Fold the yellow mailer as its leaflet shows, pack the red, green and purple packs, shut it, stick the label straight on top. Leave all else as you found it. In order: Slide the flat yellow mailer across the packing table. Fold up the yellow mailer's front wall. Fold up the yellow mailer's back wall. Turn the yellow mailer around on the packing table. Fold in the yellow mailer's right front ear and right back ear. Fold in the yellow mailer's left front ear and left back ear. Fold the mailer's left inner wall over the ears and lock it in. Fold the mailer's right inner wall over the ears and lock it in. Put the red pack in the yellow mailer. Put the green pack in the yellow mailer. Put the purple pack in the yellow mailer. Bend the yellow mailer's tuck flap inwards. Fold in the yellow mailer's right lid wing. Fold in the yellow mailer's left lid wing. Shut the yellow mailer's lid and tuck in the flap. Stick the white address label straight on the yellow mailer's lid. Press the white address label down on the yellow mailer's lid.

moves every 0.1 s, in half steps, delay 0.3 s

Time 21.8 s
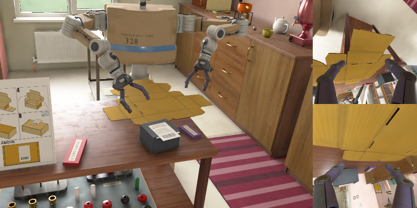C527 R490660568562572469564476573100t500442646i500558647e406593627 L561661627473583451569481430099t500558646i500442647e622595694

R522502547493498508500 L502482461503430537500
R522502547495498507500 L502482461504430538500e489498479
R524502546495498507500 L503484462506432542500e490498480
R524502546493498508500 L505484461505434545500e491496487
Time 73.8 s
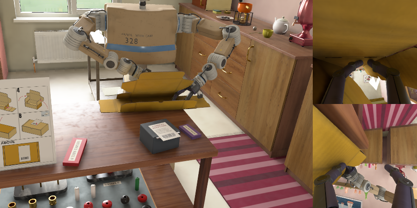C527 R522663630591541505495501600097t500444646i500557647e409607627 L534673601429560462545497411009t500514646i500489645e608602672

R496494506t500489498 Lt500505502i500489503
R492486515t500489498
R486482525t500490498 Lt500505502i500488503
R482484534e485488501 Lt500505502
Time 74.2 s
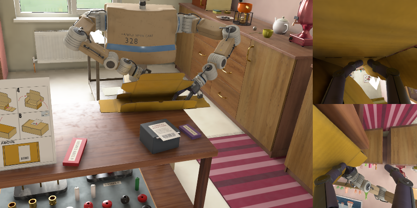C527 R522663630591541504495501600097t500444646i500557647e409607627 L534673601429559462545497411009t500514646i500488645e608602672

R481490537e489490501
R483494536t500499500 Lt500505502i500489504
R486498530t500501500 Li500489504
R488500524t500502501 Lt500505502
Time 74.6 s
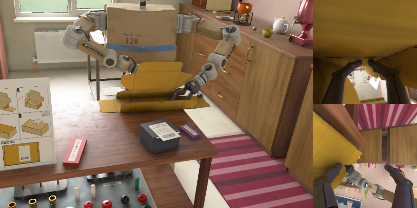C527 R520660635591541504495501600106t500435645i500557647e406605627 L534673601429559462545498411012t500515646i500486646e608602672

R491502518t500503501 Li500488504
R494504514t500503501
R495504512t500502500
R494502510t500502500 Lt500506502i500487504
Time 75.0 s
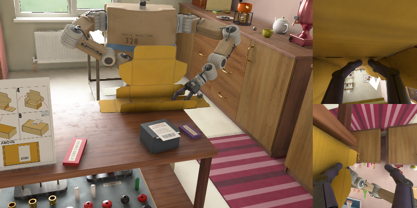C527 R517660641591541504495501600104t500437645i500557647e404605627 L534673601429560462545498411012t500515646i500486646e608602672

R494502510
R496502509 Li500487505
R496502509
R496502509 Li500486505
